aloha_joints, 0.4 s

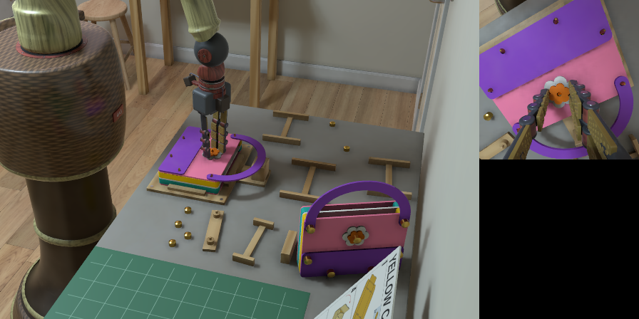R joints 5 20 48 96 0 17 20, 485 -37 78, -1 0 -100, 42 91 0, 31. Torso joints 357. Base. Camera 926 -1307 973, -23 79 -57, 96 28 0
[0.083, 0.351, 0.840, 1.668, 0.006, 0.293, 0.348, 0.24, 0.357, 0.000, 0.000, 0.000]

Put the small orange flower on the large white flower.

[0.082, 0.352, 0.840, 1.667, 0.005, 0.294, 0.349, 0.33, 0.357, 0.000, 0.000, 0.000]
